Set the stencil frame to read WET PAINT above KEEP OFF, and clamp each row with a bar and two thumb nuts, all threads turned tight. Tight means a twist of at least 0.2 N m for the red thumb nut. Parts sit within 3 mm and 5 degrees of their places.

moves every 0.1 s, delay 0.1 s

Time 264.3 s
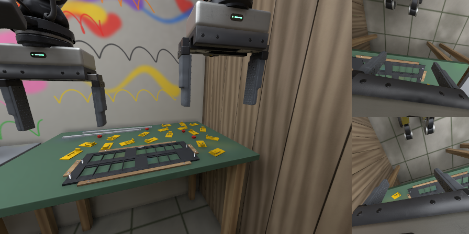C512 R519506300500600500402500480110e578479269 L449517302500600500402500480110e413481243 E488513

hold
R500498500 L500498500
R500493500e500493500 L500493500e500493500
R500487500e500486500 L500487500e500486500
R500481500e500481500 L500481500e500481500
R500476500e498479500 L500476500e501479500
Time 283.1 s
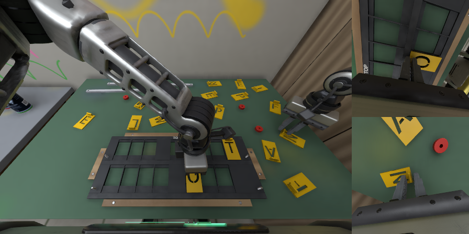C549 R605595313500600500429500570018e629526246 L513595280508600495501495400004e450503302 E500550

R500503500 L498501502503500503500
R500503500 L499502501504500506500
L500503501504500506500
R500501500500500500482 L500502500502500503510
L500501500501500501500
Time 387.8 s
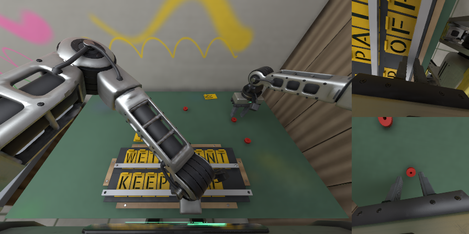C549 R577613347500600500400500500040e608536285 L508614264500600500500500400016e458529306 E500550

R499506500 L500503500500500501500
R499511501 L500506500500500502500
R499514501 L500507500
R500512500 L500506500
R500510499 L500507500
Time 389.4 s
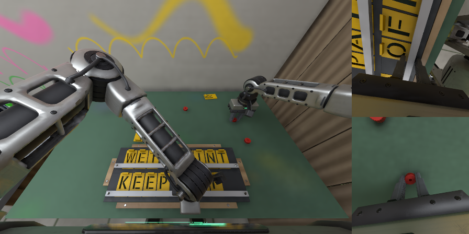C549 R577622347500600500400500500024e606540287 L508621264499600500500500400025e460533306 E500550

R500478499 L492470510500491501503
R499469498500499500500 L486479520500482500505
R497471490500494500500 L477487532500471500500e455486504
R493480477499489500500 L469491542500461500503e446487500
R489488463499482500500 L464493548500455500500e440491495
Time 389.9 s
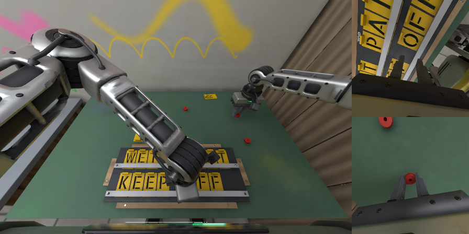C549 R576610345500600501400500496024e609535284 L502608272498600500525500403030e447524307 E500550

R486493452500476500500 L462494552500452500504e441494490
R484496444500472500500 L461495553501451500500e444496486
R483497441499470500500 L461496553501451500503e452496484
R482500439499469500500 L461497553500451500500e459498483
R482503439499469500500 L461498554500451500500e469499485
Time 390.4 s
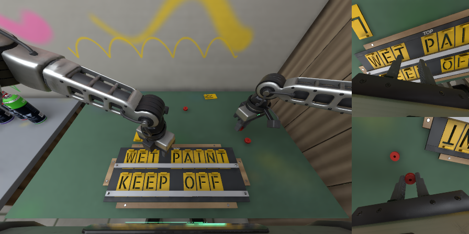C549 R569606320500600501411500454024e619533272 L483605299500600499591500457040e417521301 E500550

R483505442499471500500 L461500553501451501500
R484506447499474500500 L461501553501451501500
R488511457499479500500 L461503553501451500500
R491514470500485500500 L462504554501451500500
R495514484500492500500 L462506554500451501500
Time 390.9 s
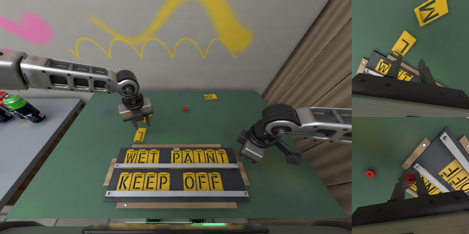C549 R560610291500600500444500417024e624534263 L462606328501600499589500546040e404523295 E500550

R498512495 L462506553500452501500
R500507500 L463507550501454501500
L467507546501458501500e515510509
L474511536501467500500e516510509
L482514526501476500500
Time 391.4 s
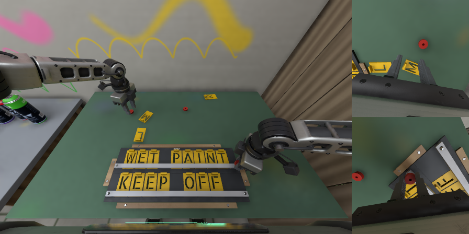C549 R559614287500600500450500413024e623537263 L443609352500600499529501596040e407528297 E500550

L490511514501487501500
hold
hold
hold
L501509500
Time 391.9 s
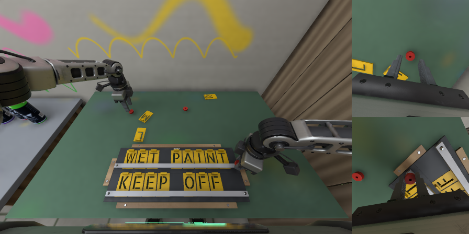C549 R559614287500600500450500414024e623536263 L437613362500600500499500600040e411531299 E500550

L503517500
L503520500
L501516500
L500511500
L500507500500500500460
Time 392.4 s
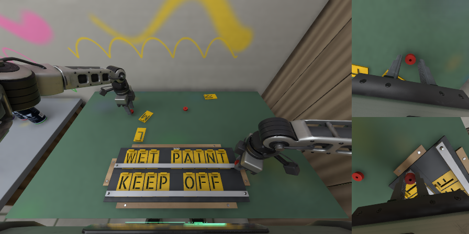C549 R559614287500600500450500414024e623536263 L437620362500600500499500600040e414536300 E500550

hold
hold
hold
L500498500
L500485500
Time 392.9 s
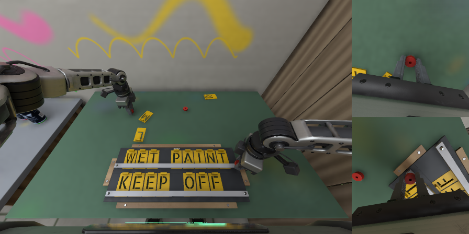C549 R559614287500600500450500414024e623536263 L437622362500600500499500600024e414537300 E500550

L500473498
L501472489500502500500
L501480477500505500500
L502488463500508500500
R500500500 L503492451499510499500
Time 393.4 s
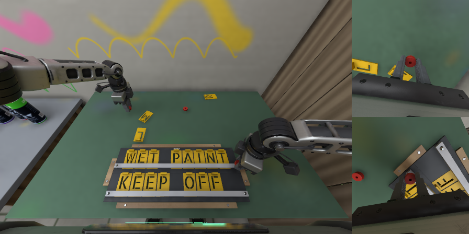C549 R559614287500600500450500414024e623536263 L438612358499600500502500600024e407529297 E500550

L503495443499511500500
L504496439499512500500
L504498437499513500500e474490474
L504500437499513500500
L504502437499513500500
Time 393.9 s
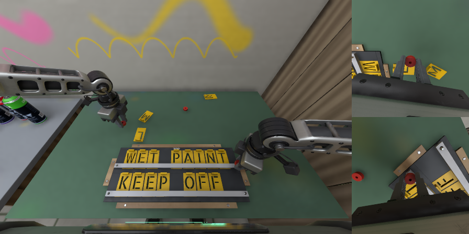C549 R559614287500600500450500414024e623536263 L440608327500600501524499597024e391522284 E500550

L504504437499513500500e479510474
L504506441499512500500e480512475
Re500500500 L504507446499510500500e485515478
L503511457499508500500e489516484
L502513469500506500500
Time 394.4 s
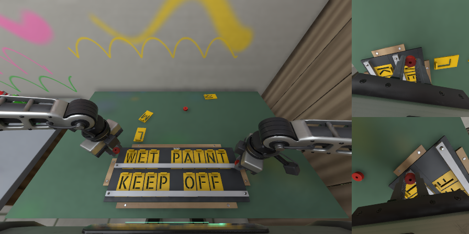C549 R559614287500600500450500414024e623536263 L442610298500600501543500590024e380527271 E500550

L501509484500504500500
L500503495
hold
hold
R500502501 L500502500
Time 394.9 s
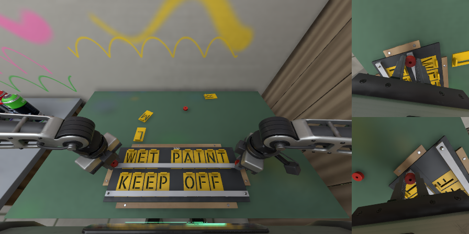C549 R559614287500600500450500414024e623536263 L442613287500600500550500587024e379530268 E500550

R500503501500500501500 L501503500
R500504501 L501504500
R500504500 L501504500
R499503500 L500504500
R499503500 L500503500
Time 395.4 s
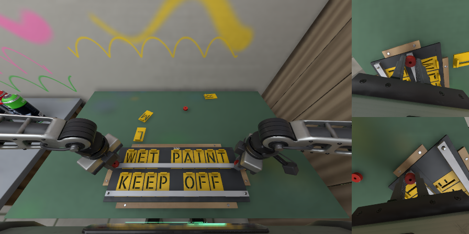C549 R559615288499600500450500414024e623537263 L443615287500600500550500587024e379530269 E500550

L500502500
R500502500500504500500 L500501500500504500500
R500501500500524500500e499499501 L500501500500524500500e500503499
R500501500500547500500 L500501500500546500500
R500501500500558500500 L500501500500557500500
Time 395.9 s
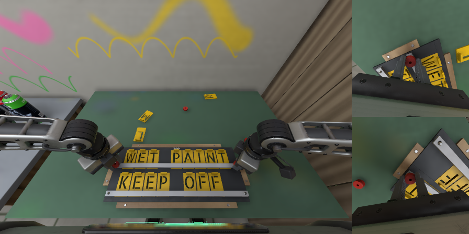C549 R559616288500600500431500428024e623537264 L443616287500600500569500573024e379532269 E500550

R500501500500560500500 L500501500500560500500e500502499
R500501500500560500500 L500501500500560500500
R500501500500561500500 L499501500500560500500
R500501500500561500500 L500502500500560501500e500501501
R500501500500561501500 L499502500500560501500
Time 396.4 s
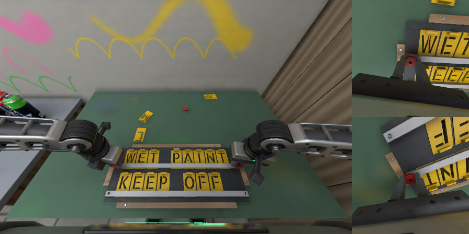C549 R559617288500600501404500529024e623540263 L442616287500600500596500473024e379532268 E500550

R500501501500560500500 L499501500500560500500
R500501501500560500500e500502500 L499501500499560500500e500501500
R500501501500561500500 L499501500499560501500
R500501501500561500500 L500501500500560500500
R500501501501561500500 L500501500500560500500e501502500
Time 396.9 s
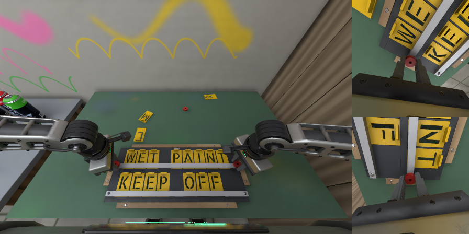C549 R559617288501600500484500599024e623542262 L442617287500600500519500402024e379532269 E500550

R500501501501561500500 L500501500500560500500
R500501501500561500500e500502499 L500501500500560500500
R500501501500560500500 L500501500500559500500e501501500
R500501501501560500500 L500501500500559500500
R500501501501561500500 L500501500500560500500
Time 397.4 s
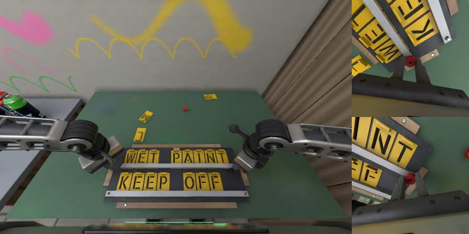C549 R559617288501600499574500567024e623544261 L442617287500600500429500430024e379531269 E500550

R500501501500561500500 L500501500500560501500e501502501
R500501501500561500500 L500501500500560501500
R500501501501561500500e500502498 L500501500500560500500
R500501501500560500500 L500501500500560500500e500501499
R500501501500560500500 L500501500500560500500
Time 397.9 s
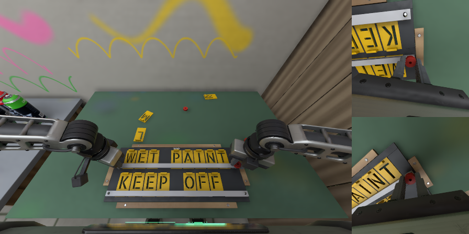C549 R559617288500600500593500463024e623545259 L443616287500600500405500531023e380531269 E500550

R500501501500561500500 L500501500500556500500
R500501501500561500500 L500501500500535500500
R500501501500557500500 L500501500500513500500
R500501501500536500500
hold
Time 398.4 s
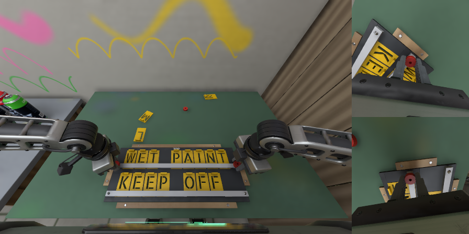C549 R559617288499600500503500400024e623548258 L443617287500600501453500588023e379531269 E500550

R500501501500502500500
hold
hold
R500501500500500500511 L500501500500499500511
hold
hold
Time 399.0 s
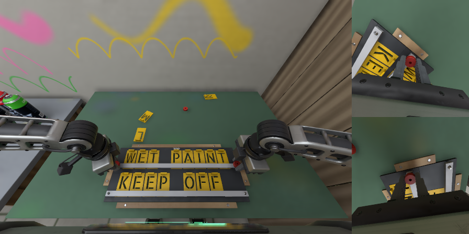C549 R559617288499600500498500400027e623548258 L443617287500600501453500588031e379531269 E500550

hold
R501499501500495500500 L500500500500496500500
R500499501500475499500e500497504 L500500500499476500500
R500499500500454499500 L499500500499453500500
R500499500500443500500 L499500500500441500500
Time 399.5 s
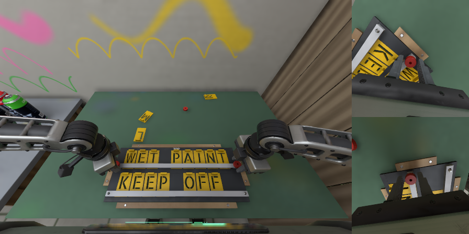C549 R559617288500600500513500401035e623547258 L443617287500600500440500580034e379532269 E500550

R500500500500440500500 L500500500500439500500e499503498
R500500500500440500500 L501500500500439500500
R500500500500440500500e500495503 L500500501500439500500
R500500500500440500500 L500500500500440500500
R500500500500440500500 L500500500500440500500
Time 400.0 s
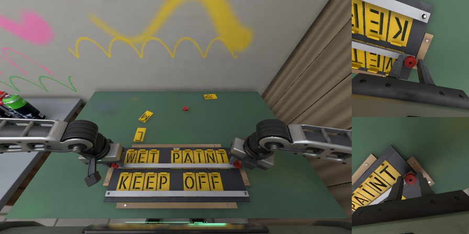C549 R559617288500600500589500454035e623546259 L442617287500600500400500494034e379534267 E500550

R500500500500440500500 L500500500500439500500
R500500500500440500500 L500500500500439500500
R500500500500440500500e500494503 L500500500500439500500e499504498
R500500500500440500500 L500500500500439500500
R500500500500441500500 L500500500501439500500
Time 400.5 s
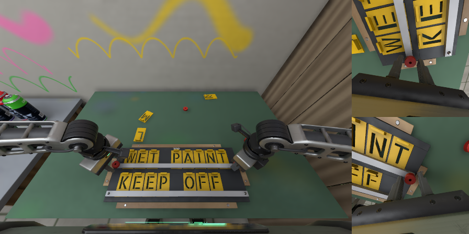C549 R559617288501600500581500559035e623544261 L442617287500600500461500408034e378538265 E500550

R500500499499441500500 L500500499501439500500e499503497
R500500500499440500500 L500500500500440500500
R500500501500440500500 L500500501500440500500
R500500500500440500500 L500501500500439500500
R500500500500440500500e500494503 L500500500500439500500e498504497
